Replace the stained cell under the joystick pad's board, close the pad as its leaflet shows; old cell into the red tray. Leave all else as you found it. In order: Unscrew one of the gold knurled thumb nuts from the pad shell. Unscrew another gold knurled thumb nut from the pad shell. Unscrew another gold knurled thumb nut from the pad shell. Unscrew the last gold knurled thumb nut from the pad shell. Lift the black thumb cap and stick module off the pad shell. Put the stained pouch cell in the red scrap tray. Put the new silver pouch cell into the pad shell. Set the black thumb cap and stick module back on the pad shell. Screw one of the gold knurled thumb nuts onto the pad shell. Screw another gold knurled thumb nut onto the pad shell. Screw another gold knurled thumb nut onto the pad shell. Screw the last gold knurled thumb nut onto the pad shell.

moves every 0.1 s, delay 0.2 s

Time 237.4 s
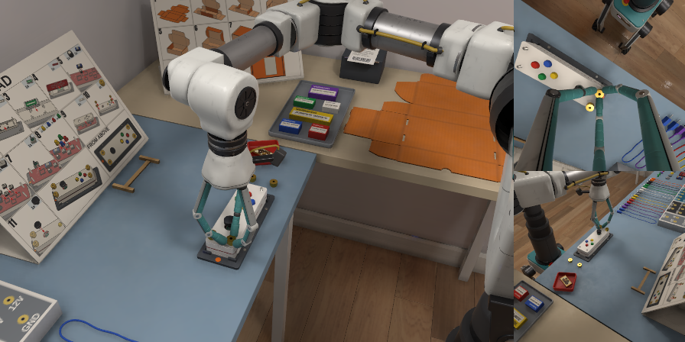C538 R488655398500600500466500406013t500488698i511507698m489507698e534581473

Rm507495497
Rt500502500i495499499m504497499
R501499499500499500500t500501500i500499500m500500501
R501498499500485500500t500499500i501500500m499501500
R501497499500462500500t500498500i501501500m499501500
R500496498500439500500t500497499i501502499m498501499
R501496498500425500500t500498500i502502500
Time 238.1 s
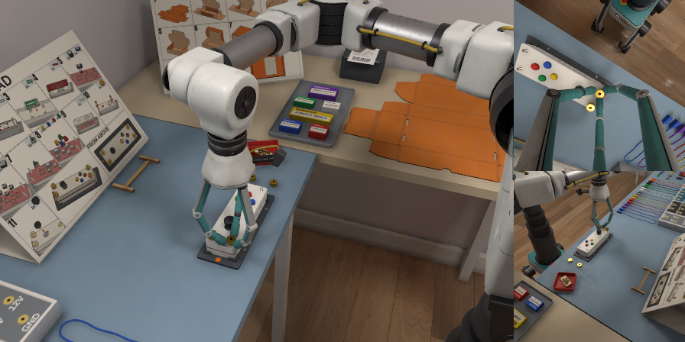C538 R488655398500600500471500404016t500486699i513507699m488508699e535581473

R501497498500418500500i502501500
R501498499500416500500t500498501m498501501
R500499499500415500500
R500500499500414501500i501500501m498501501
R500500499500428501500t500504500i497498500m504497500e501499501
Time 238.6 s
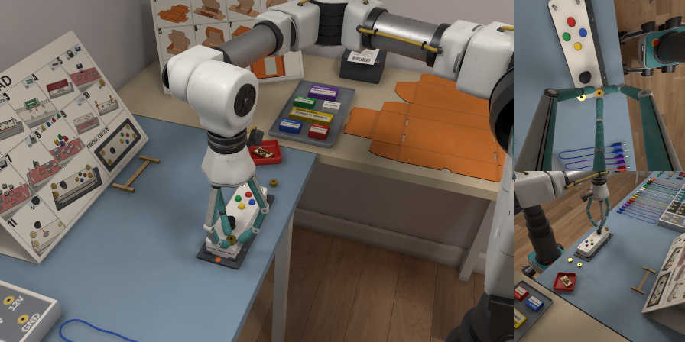C538 R488654398500600500563500423021t500483699i515509699m486509699e535582473

R501501499500452501500m504497500
R501501499t500505500i496497500m504497500
R501501499500492500500t500501499i498499499m502499499
R501501499500512500500t500505498i493496497m507496497
R500501499500537500500t500507497i491495496m510495496
